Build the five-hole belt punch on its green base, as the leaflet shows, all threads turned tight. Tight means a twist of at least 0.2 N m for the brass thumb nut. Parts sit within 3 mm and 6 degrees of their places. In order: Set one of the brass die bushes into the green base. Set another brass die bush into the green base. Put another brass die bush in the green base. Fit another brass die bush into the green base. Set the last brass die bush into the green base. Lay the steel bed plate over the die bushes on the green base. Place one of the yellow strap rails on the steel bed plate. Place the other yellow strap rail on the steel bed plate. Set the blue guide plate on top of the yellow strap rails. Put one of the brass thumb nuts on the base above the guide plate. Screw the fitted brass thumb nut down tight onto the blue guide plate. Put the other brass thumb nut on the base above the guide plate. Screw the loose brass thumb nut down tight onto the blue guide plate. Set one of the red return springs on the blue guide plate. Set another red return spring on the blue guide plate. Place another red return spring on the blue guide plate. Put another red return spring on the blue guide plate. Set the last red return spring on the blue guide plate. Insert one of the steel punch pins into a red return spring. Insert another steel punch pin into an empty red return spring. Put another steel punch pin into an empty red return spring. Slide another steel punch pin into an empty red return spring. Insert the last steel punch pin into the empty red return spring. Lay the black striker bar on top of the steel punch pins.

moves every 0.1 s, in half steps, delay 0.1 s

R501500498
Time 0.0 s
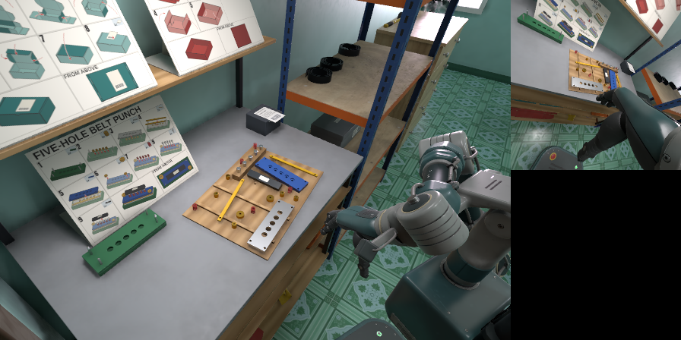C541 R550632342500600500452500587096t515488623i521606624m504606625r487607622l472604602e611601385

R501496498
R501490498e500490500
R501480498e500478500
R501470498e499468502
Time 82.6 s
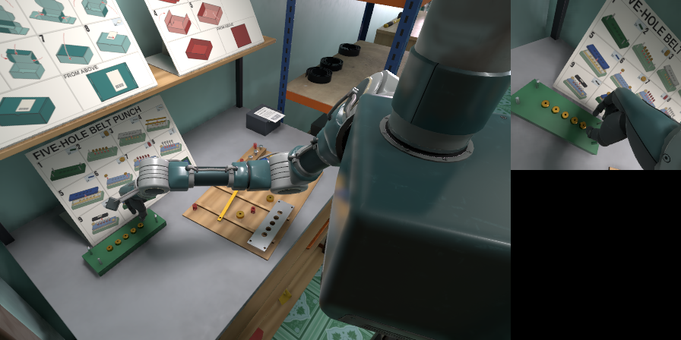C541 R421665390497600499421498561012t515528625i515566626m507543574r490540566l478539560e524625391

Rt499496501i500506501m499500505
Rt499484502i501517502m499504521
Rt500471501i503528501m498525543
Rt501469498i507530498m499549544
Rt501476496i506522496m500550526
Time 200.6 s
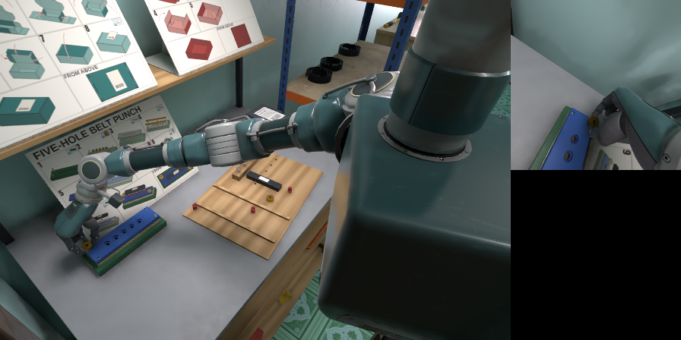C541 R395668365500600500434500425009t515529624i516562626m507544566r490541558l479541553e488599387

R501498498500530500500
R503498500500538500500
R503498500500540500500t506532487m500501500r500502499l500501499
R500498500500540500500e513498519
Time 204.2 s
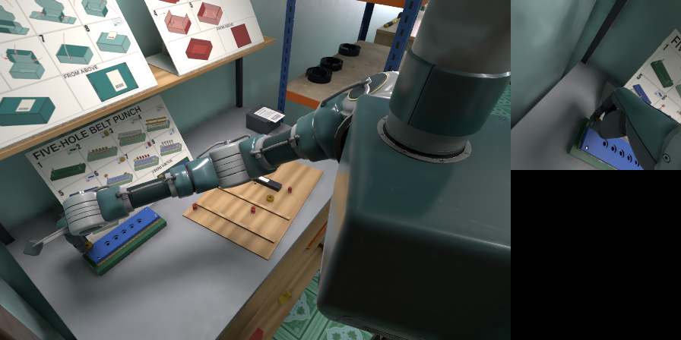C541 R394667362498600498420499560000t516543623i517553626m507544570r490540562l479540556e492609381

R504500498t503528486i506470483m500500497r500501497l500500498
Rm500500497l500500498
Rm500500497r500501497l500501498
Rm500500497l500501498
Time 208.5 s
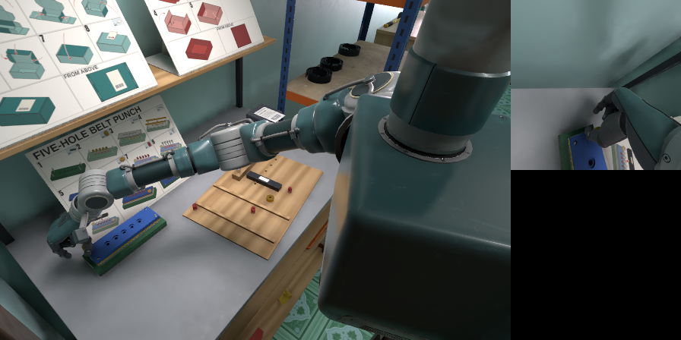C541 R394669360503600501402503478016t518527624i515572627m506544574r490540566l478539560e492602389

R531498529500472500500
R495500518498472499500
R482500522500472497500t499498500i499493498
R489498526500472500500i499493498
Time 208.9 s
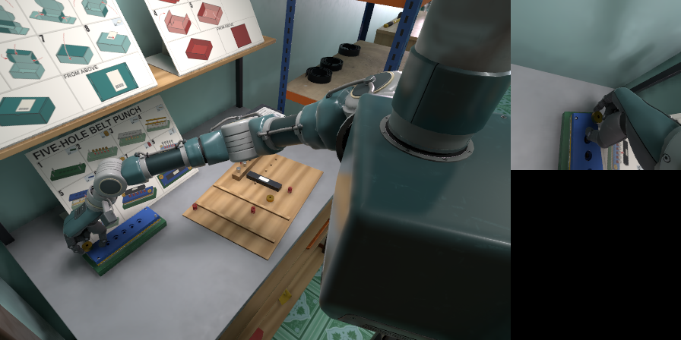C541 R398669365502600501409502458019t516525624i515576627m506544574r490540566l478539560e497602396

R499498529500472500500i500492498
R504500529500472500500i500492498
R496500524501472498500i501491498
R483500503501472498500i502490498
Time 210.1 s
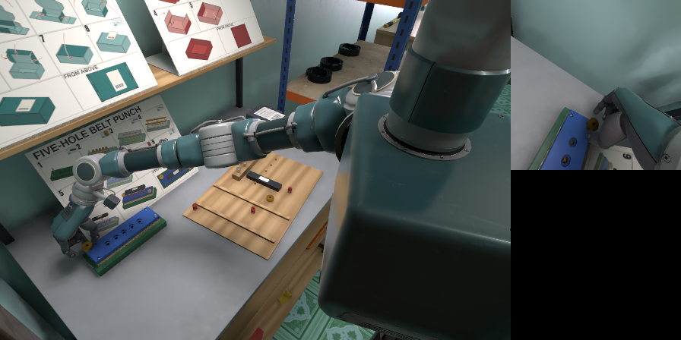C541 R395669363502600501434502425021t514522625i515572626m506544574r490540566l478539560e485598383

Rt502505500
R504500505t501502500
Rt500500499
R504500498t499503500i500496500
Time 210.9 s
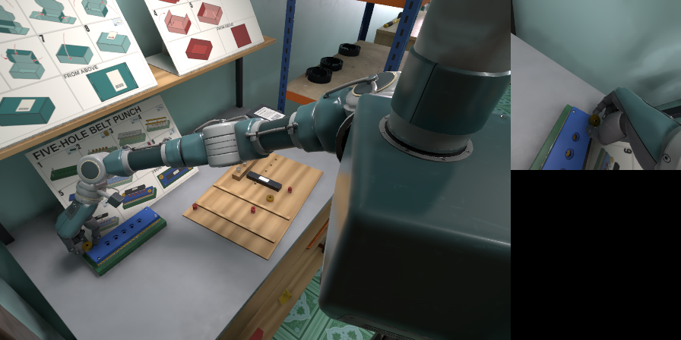C541 R396669365502600501434502425011t516530624i515567627m506544574r490540566l478539560e487599386

Rt499500500i500496499
Rt500512496i502484495m500500498r500500498l500500499
Rt502524491i505472490m500500497r500500497l501500497
Rt503531486i506466484m500500497r500500497
Ri503467485m500500497r500500497l501501497
Rt504530487m500500497r500500497
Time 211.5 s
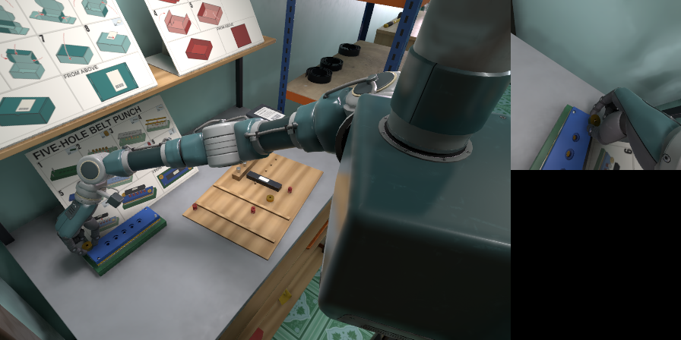C541 R396669365503600501434502425005t515532624i521562626m506544571r490540564l479539557e487599386

Rt507530487m500500497r500500497l500500498
Rm500500497r500500497l500500498
Rm500500497l500500498
Rt508530487m500500497r500501497l500501498
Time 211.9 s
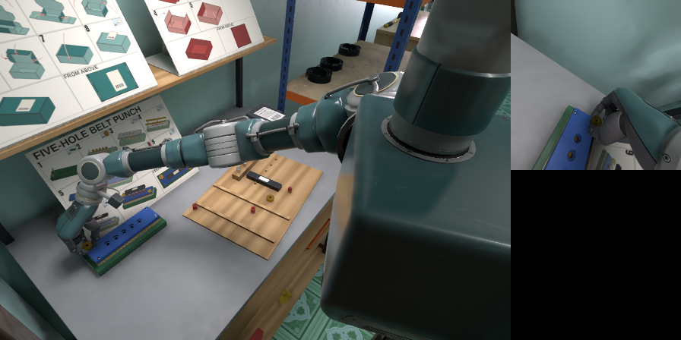C541 R396669364503600501434502425006t513532624i517562625m506544568r490540560l479540555e487599385

R501500498500500500500
Rt509530487i504471487m500501497r500501498l500501498
hold
hold
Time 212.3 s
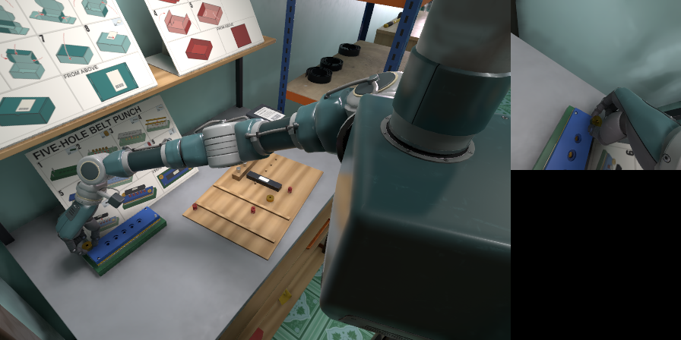C541 R397669364503600500435502424006t513532624i517561625m506544564r490541557l478541552e487599385

R502498497500500500500r499501499
hold
R501498498t508531486r500501499
hold
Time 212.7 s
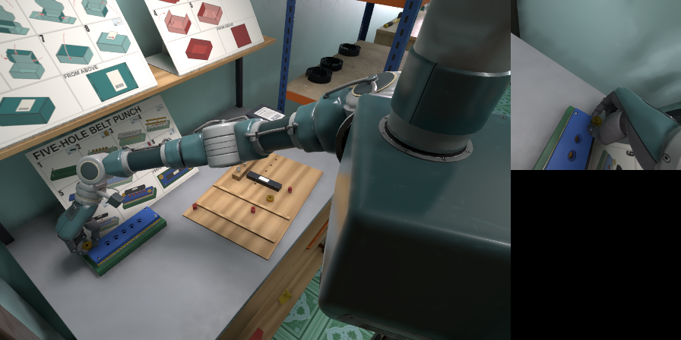C541 R397669364504600500435503424005t515533624i516561625m506545563r490542556l478541551e487599385

R502498497500500500500
hold
hold
Rt496514493i505475487
Rt496512494i505476488
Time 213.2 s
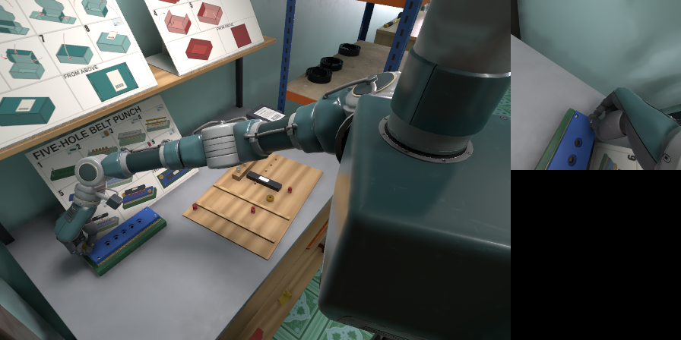C541 R397669362504600500436502424000t523549618i517554623m506545563r490542556l478541551e487599385

hold
Rt497510494i504478489
Rt495496500i501492496m500500502r500500503l500500501
Rt494477504i499512502m500499507r500499504l501498506
Rt494470505i498522503m500499510r500498508l501498507
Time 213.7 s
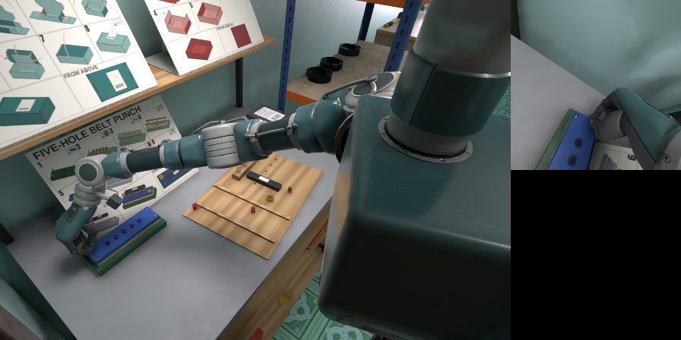C541 R397669363504600500435502424000t522548618i517555624m506545563r490542557l478541551e487599385

Rt493467505i498524503r500499504
Rt492472503i499513501m500500505l500500503
Rt497493501i499503500r500500502
Rt500502500
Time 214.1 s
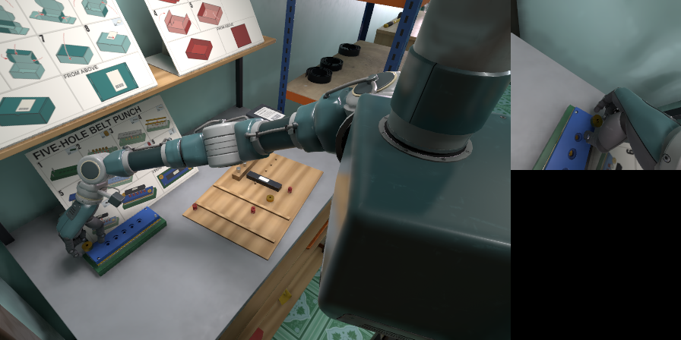C541 R397669365504600500435502424031t516515623i515578627m506544573r490541563l479539558e487599386

Rt501506500i500498499
Rr500500502
hold
Rt500501500
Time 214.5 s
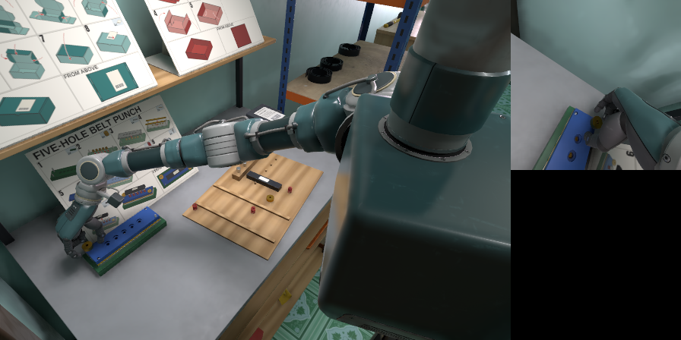C541 R397669364504600500435502424028t515517624i514576626m506544574r490541565l479539559e487599385

Ri500499500
R500498500501502503500
R493496507503506507500t500501501
R489494512502508508500
R493494507501504506500i501499500
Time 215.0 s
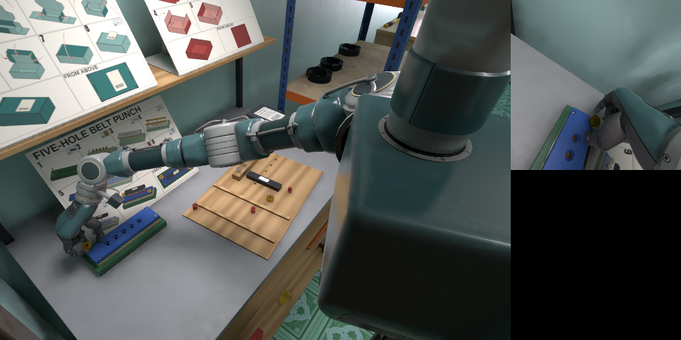C541 R395669365501600501433501426026t515518624i515575626m506544574r490541566l479539559e487599386

hold
hold
Rt500505500i500494500
hold
R504498498t500505500i500494500
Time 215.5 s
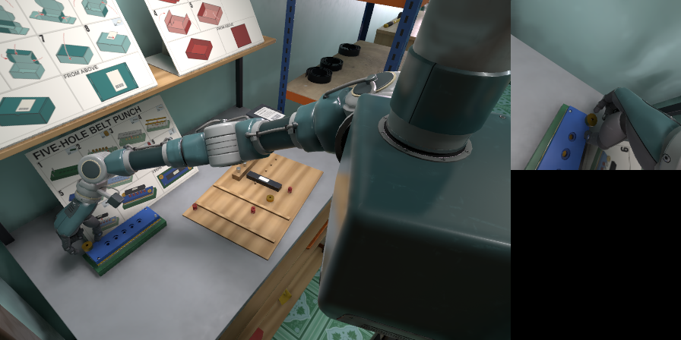C541 R394668366499600501432500426024t515520625i516573626m506544574r490541566l479539559e488599386

Rt500505500i500493500
Rt500505500i500493500
Rt499505500i500493500
Rt500505499i500498499
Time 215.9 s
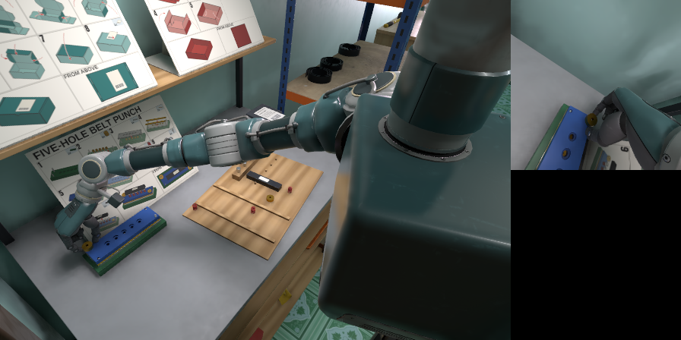C541 R394668366499600501432500426013t516526625i515565626m506544574r490541566l479539559e488599386

Rt500503499i501494498
Rt501515495i503482494m500500498r500500498l500500499
Rt502526491i505471489m500500497r500500497l500500497
Rt503531487i506466484m500500497l501500497
Rm500500497r500500497
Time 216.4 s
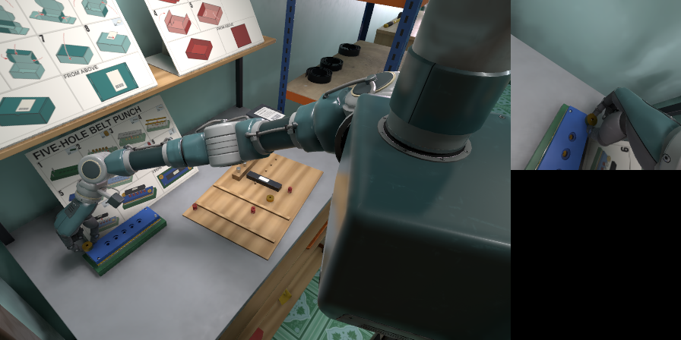C541 R394668366499600501432500426009t515530624i515563626m507544573r490541564l478540558e488599386

Rm500500497r500500497l501501498
Rt505530488m500500497l500500498
Rt509527489m500500497r500500497l500500498
Rt510527489m500500497l500500498
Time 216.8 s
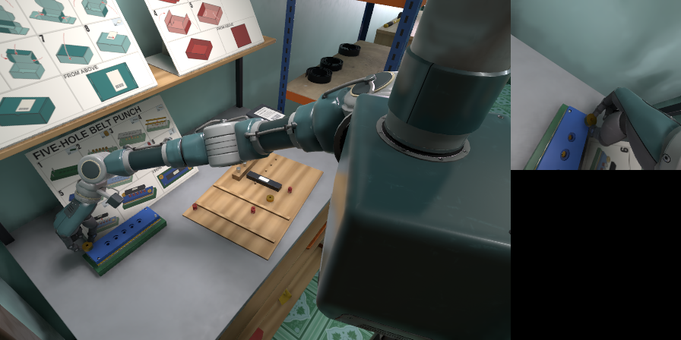C541 R394668366499600501432500426005t510533623i516561625m507544569r491541561l479540555e488599386

Rm500500497r499500497l500501498
R507498497500506500500
R507498497500520500500t511527489m500500497r500501498l500501498
R507498497500534500500
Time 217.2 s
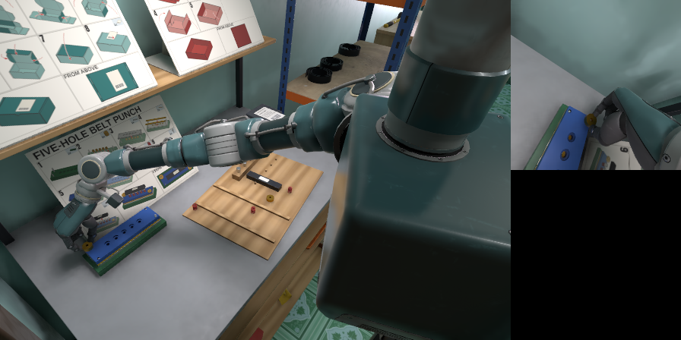C541 R394668366499600501431500427005t511533623i516561625m507544565r490540558l479541552e488599387

R507498497500540500500
R507498497500540500500m500501499r500501499l500501499
R505498496500540500500t514527489
R509500487498538499500t511521490i506472486r499501499
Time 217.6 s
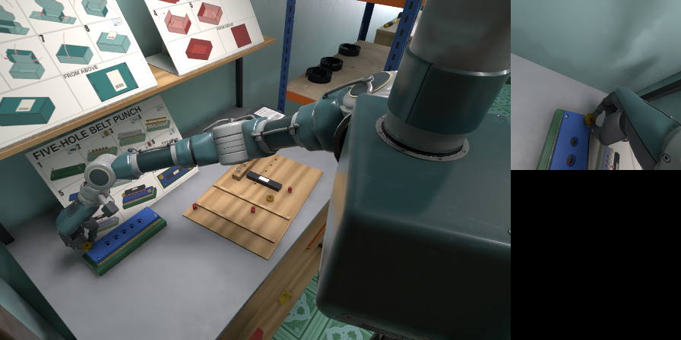C541 R394668366499600501417500444003t510535623i516560625m507544563r490541557l478541551e493601392

R511498484498538499500
R510498482498540499500t505520491r500501500
R507496476497538501500t503517493i505478489r500501500
R504498476497538501500i505477488
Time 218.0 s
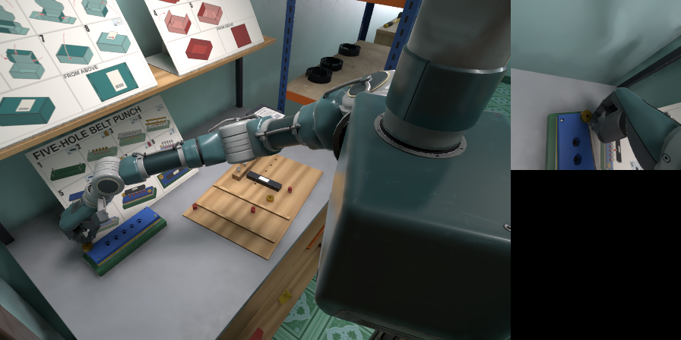C541 R394669369499600502403500474000t515545619i517551622m507545563r490542556l478542550e496603394

R504500476497538501500t505515493i505475487
R503500478497538501500t505516493i505473486e495510482
R506500477497538501500t506514493
R506500477500538500500t507515493i506473485
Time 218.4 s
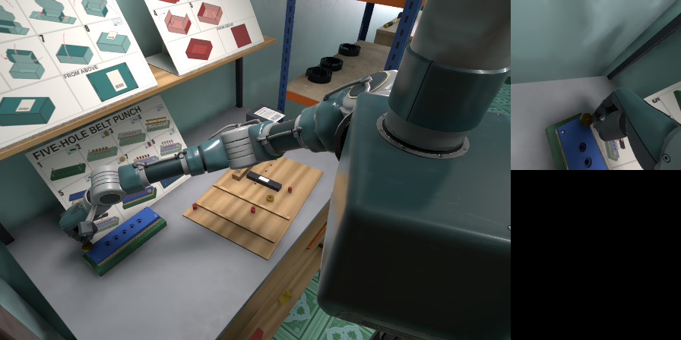C541 R394668368499600501400499502000t511549618i517551624m507545563r490543556l478542550e497605392

R503500478500536500500i505472485
R503500478497536501500
R503500478497538501500t508514493
R506500477497534501500t508515493i506472484
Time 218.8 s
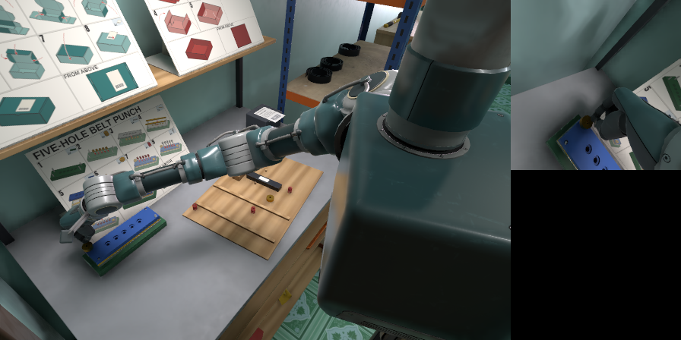C541 R394668368499600502404499530000t510551618i517550624m507545563r490543556l478542550e496608388

hold
hold
Ri506471484
R502498497500500500500t510514493
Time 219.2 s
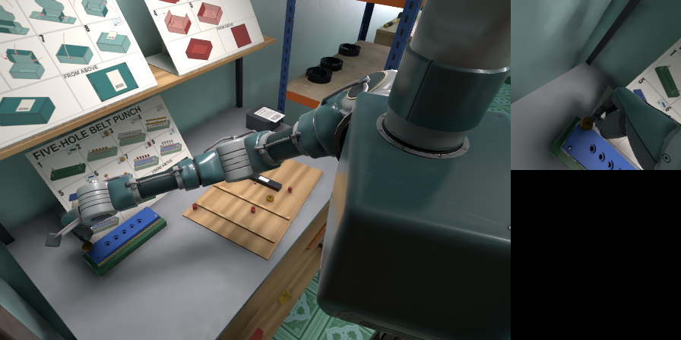C541 R394668368499600502410498544000t508553618i517550624m507545563r490543556l478542550e495609385

Rt509514492i507472484
Ri507473485
Rt508514491
Ri507475486
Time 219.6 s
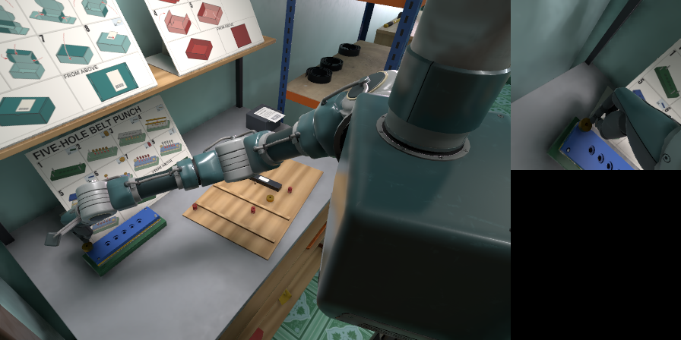C541 R394668369499600502411498545000t508552618i517547624m507545563r490543556l478542550e495609385

R503498500500500500500t507507496i506482492m500501498r500501498l500501499 B500500500
Rt506499500i505491496m500501497l500501498
R503498495t505492502i503500500r500501498
Rt504490503i501503501m500499501r499500500l500499501
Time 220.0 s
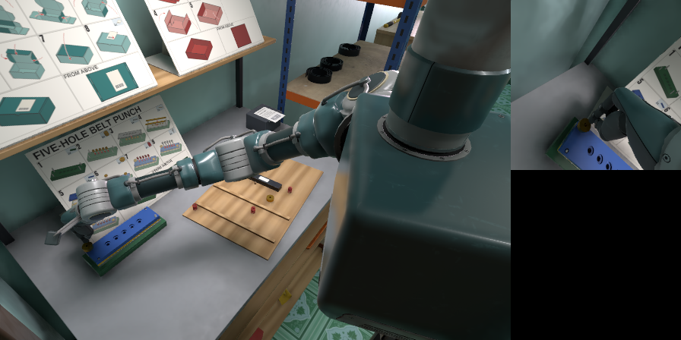C541 R393668370499600503411498545000t511550618i523546624m507546560r490544554l478543549e494608385

Ri496503501m500498504r500499503l501498503
Rt501494502m500498505r500498504l501498504
Rm500499505r500499504l501499504
R501500498r500499503l501499503
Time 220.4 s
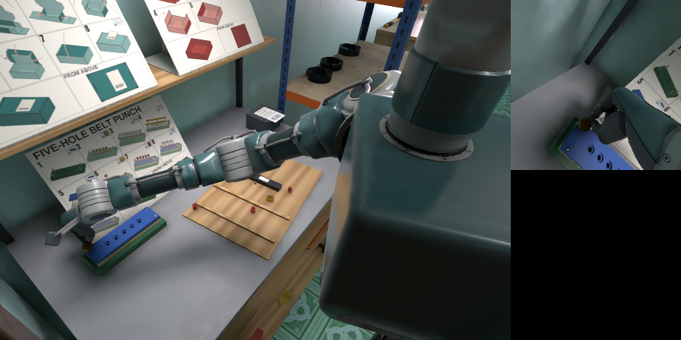C541 R394668369499600502411498545000t511542620i521550625m507544564r490542558l478541552e495609385

Rm500500502
Rt502499501m500500501
Rm500500501
Ri499498499
Rt502497501i499500500m500500501r500500501l500500501
Rt501488502i499510502m500500503r500500502l500500502
Rt502478502i499522503m499500506r500501503l500500503
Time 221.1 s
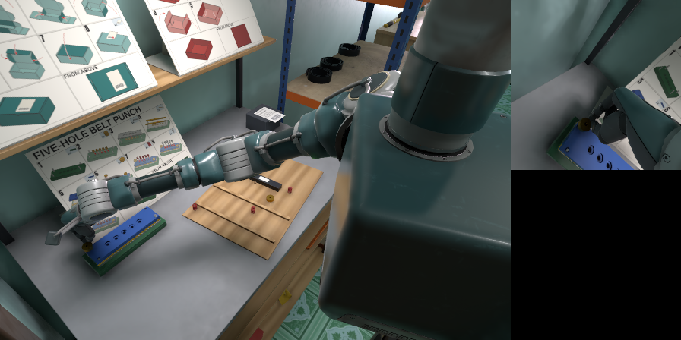C541 R394668369499600502411498545000t512541620i520551626m507544568r490541561l479540555e494608385

Rt502476502i498525501r500501503l500500503
Rt504477502r500500502
Rt504485502i498511498m500500501
Rt501497501i498504498r500499501l500500501
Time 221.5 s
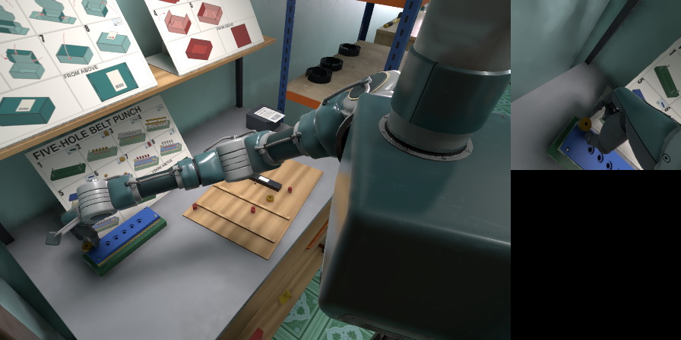C541 R394668369499600502411498545026t514518623i518574628m506544574r490542564l478540558e495609385

Rt499503501
Rt499505500r500499501
Rt500503500i499500499r500499501l501499501
hold
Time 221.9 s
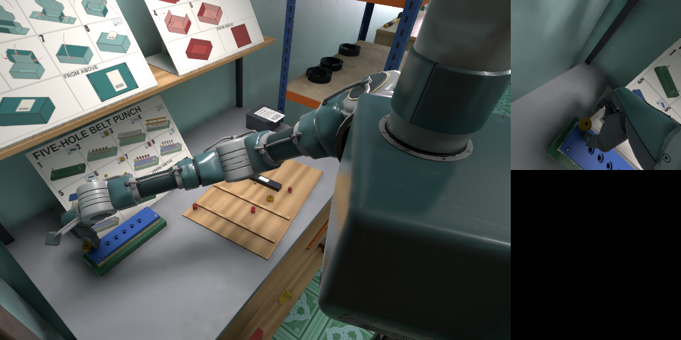C541 R394668369499600502411498545029t514516624i515577625m506544574r490541565l479539560e495609385

hold
R503486495r500500501
R504476491
R503470492
R503472495
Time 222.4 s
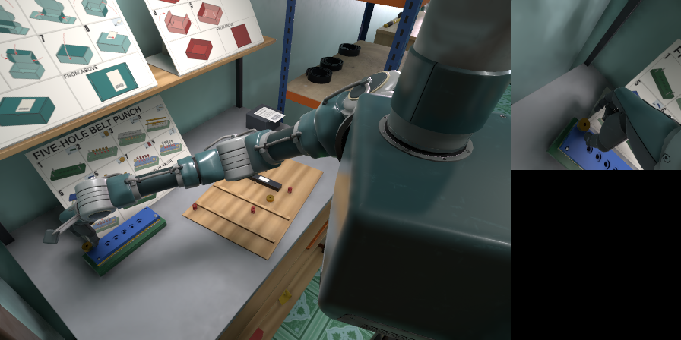C541 R394665368499600502411498545029t515516624i515577625m506544574r490540566l479539560e495608386

R501482498
hold
hold
R502498497
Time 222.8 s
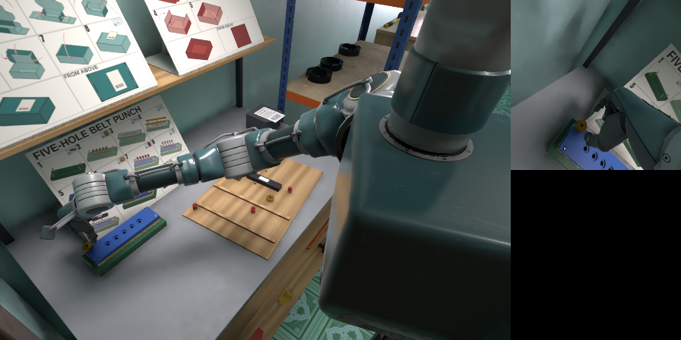C541 R394662368499600502411498545029t515517624i515577625m506544574r490540566l479539560e495607386

R503498495500498500500t501502500i500498500
R505500489498490499500t501504500i500496500
R507504483497480498500i500496500
R507508480498478499500t500504500i500496500r500500499
R507514483498482499500t500513498i501487498m500500498r500500497l500500498
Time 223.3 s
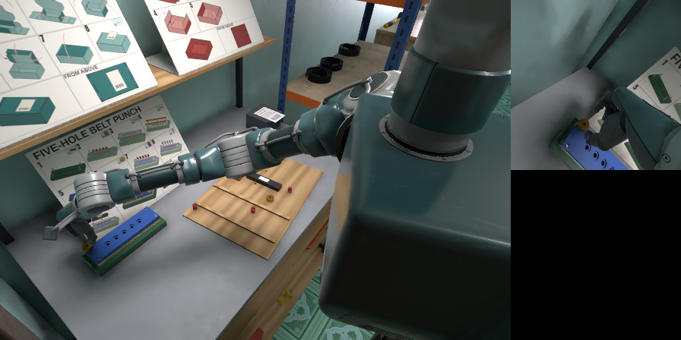C541 R395662367500600501407499538024t515520624i515574625m506544574r490540566l479539560e495608387

R504522488498490499500t499500500i500499500m500500501r500499500l500500499
R502528494t501509499i501491498m500500499r500500499l500500499
R502520497t500494501i499506501m500500501r500500501l500500501
Rm500500501
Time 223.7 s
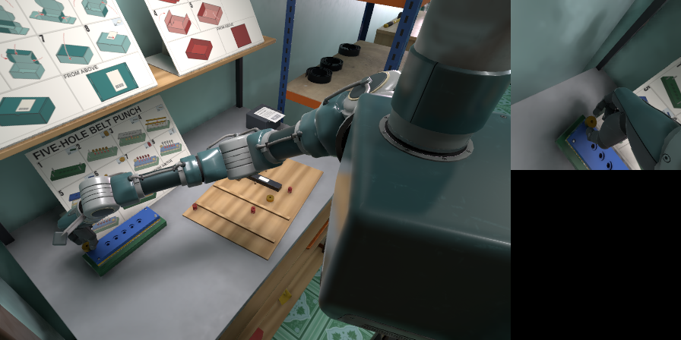C541 R395667364501600500405501530015t515526623i516568625m506544573r490540565l479539559e496609387

Rr500500501
hold
Rt500501500i500499500
R500500497t500505499i500495499m500500499
R498502496t500501500i500498500m501500500
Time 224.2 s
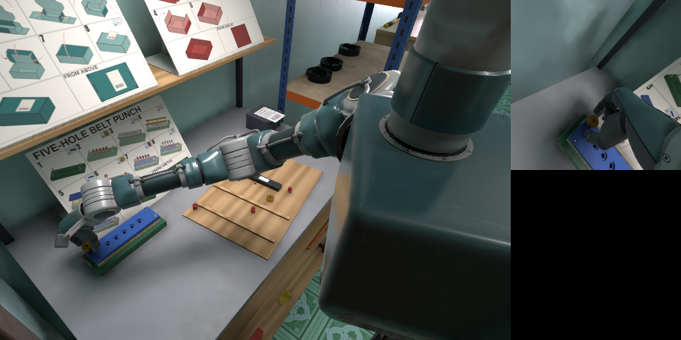C541 R395668364500600500405500530022t515521624i515572625m506544574r490540566l479539559e496609387

Rt500504500i500496500m500500499
Rt500499501i500501501m500500501
Ri500501500
hold
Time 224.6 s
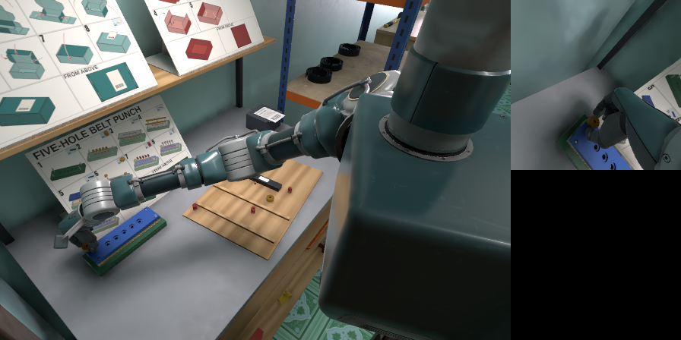C541 R395668364500600500405500530018t515524624i515570626m506543574r490540566l479539559e496609386

Rt500503500i500496500
Rt500506500i500495500
Ri500495500
Rt500502500i500494500
Rt500499500i500495500
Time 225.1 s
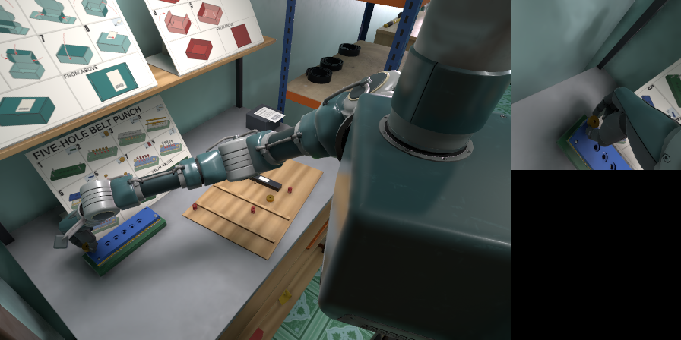C541 R395668364500600500405500530013t515527625i515566626m506543575r490540566l479539559e496609386

Rt500501500i500498500
Rt500507498i500496498m500500499r500500499l500500499
Rt501509498i501495498m500500497r500500497l501500497
Rt501509498i501494498
Rm500500497r500500497l501500497
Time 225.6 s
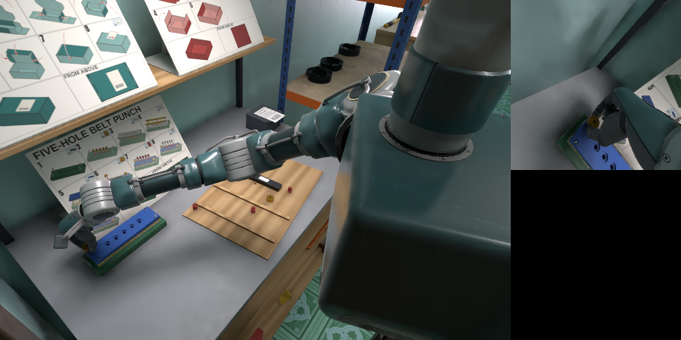C541 R395668364500600500405501530011t515528624i515563625m506544573r490540565l479539558e496609386

Rt500507499m500500497r500500497
Rm500500497l500501498
hold
Rm500500497r500501499l500501499
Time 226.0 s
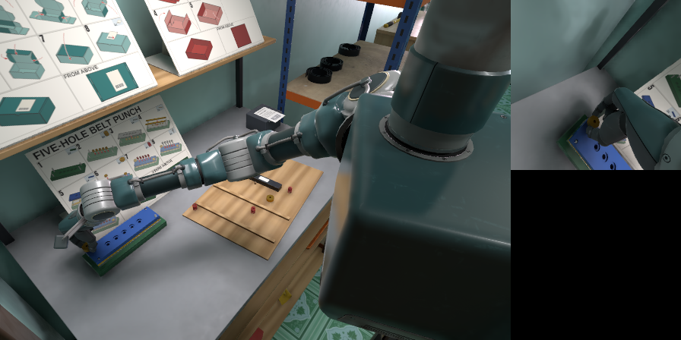C541 R395668364500600500405500530011t515528625i516563625m507544569r490540561l479540555e496609386

hold
hold
Rr499501499l500500499
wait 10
Rt500502499i500498499m500500501r500500501l500500501
Rt500496500i500504500m500500502r500500502l500500502
Rt498496500i502505500m500500503r500500503
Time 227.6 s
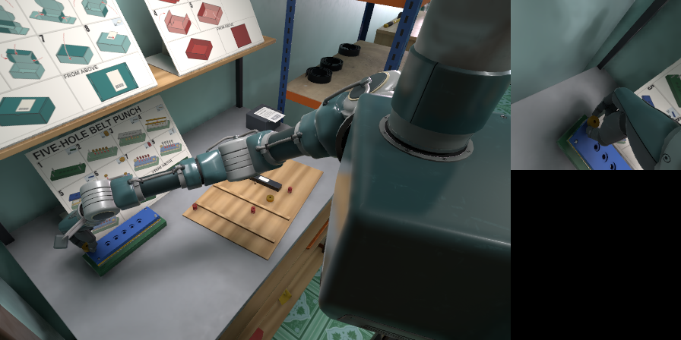C541 R395668364500600500405501530011t515528625i516564625m507544567r490541559l478540554e496609386

Rt493498500i507503500m500500503l501499502
Rt487502500i512498500m500500503r500500502l501499502
Rt486506500i513493500r500500502
Rt491508500i509492500m500500502l500500501
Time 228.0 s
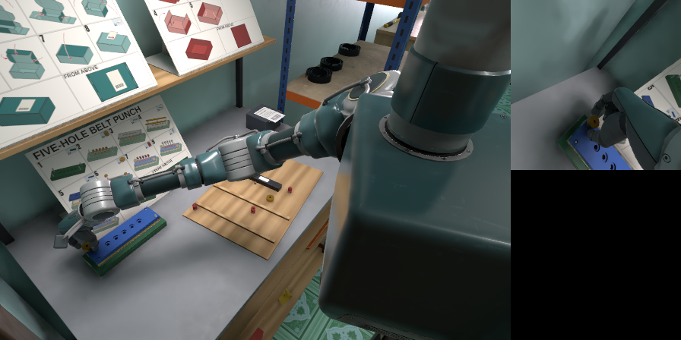C541 R395668364500600500405500530016t508525625i523567625m507544571r490541562l479539556e496609386

Rt498508500i502492500r500500502l500500501
Rt504509500i497492499
Rt507508499i495492498m500500501
Rt507505500i496496499
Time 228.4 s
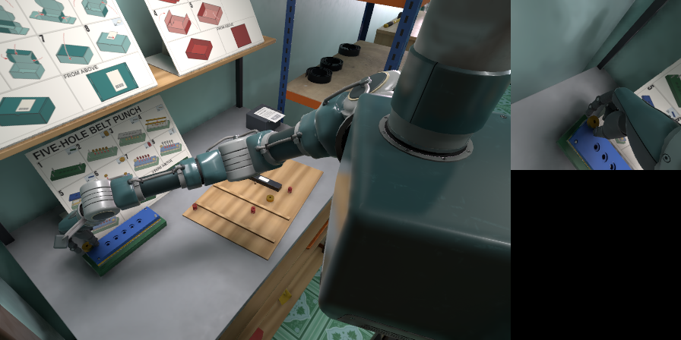C541 R395668364500600500405501530003t500533625i530557625m507544572r490541565l478539558e496609386

Rt507504500i496498499l500500501
Rt508503500i496498499
Rt509503499i495499498r500500501
Rt511503499i494499498
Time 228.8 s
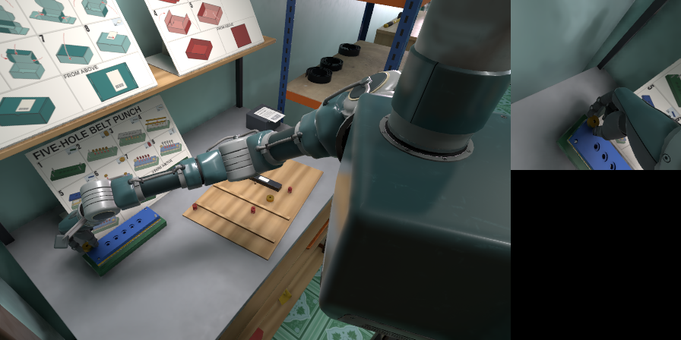C541 R395668364500600500405501530003t501532625i527557625m507544573r490541565l478539559e496609386

Rt512504499i494499499
Rt510505498i494498499m500501501
Rt510506498i495498499
R501498506
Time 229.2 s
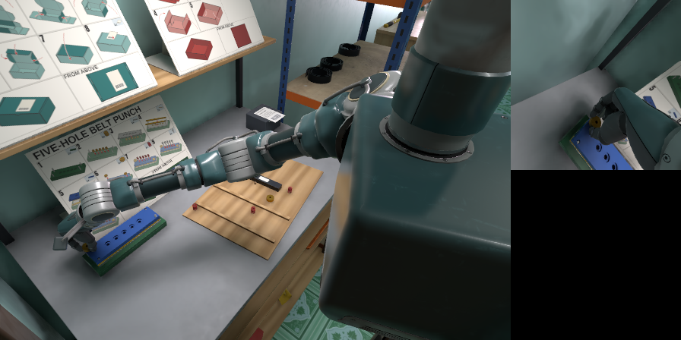C541 R395668363500600499404501530008t510529625i520559625m507544573r490541566l478539559e496609386

Rt502496501i497505501
Rt500492501i498509501
Rt499492501i498509501
Rt494495500i503504500
